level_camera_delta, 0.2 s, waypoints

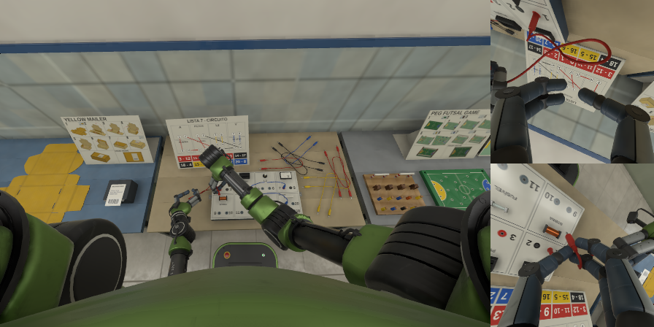R -128 838 311, -26 91 -33, -74 -41 -54, 0, tips 0 -8 144, 12 13 147, -12 1 143. L -256 859 309, 21 39 90, -96 27 11, 16, tips 0 17 129, 12 -16 130, -12 -17 130. Base. Head 0 62. Camera 1004, 0 88 47, 100 0 0

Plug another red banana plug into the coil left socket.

R522518455512473512500t500517491i500479490m500492496 L492500501500497499494t500496498i500503499m500503499 B500500500
